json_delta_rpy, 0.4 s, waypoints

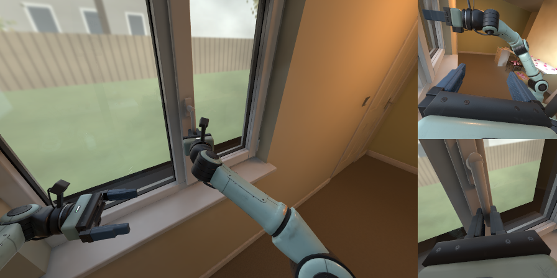R 542 197 1356, 89 45 -9, 45 -89 1, 17. L 244 284 1275, 42 -90 -7, -91 -43 1, 94. Camera 42 21 1643, 84 20 -51, 23 -97 0

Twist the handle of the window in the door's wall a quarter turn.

{"right": {"position": {"x": 30.9, "y": -30.4, "z": 11.2}, "rotation": {"roll": -19.5, "pitch": -16.8, "yaw": 1.3}, "grip": 0.01}, "left": {"position": {"x": 0.8, "y": -0.4, "z": 0.0}}}
